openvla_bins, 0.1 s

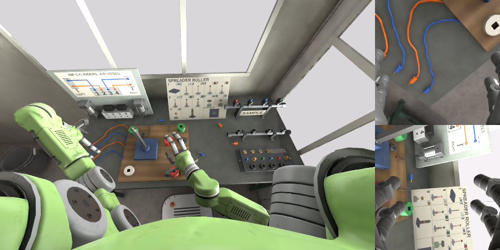R -76 89 607, -55 -52 65, 5 -80 -59, 90, tips 19 -53 147, 18 53 147, -18 53 147, -18 -53 147. L -494 95 669, 4 49 87, 71 60 -37, 126, tips 18 74 147, 18 -74 147, -18 -74 147, -18 74 147. Base. Camera 840, 0 -53 -85

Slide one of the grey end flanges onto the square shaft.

130 132 142 111 116 136 183 128 128 128 128 128 128 128 128 128 128 128 128 128 128 128 128 128 128 255 128 128 128 128 128 128 128 128 128 128 128 128 128 128 128
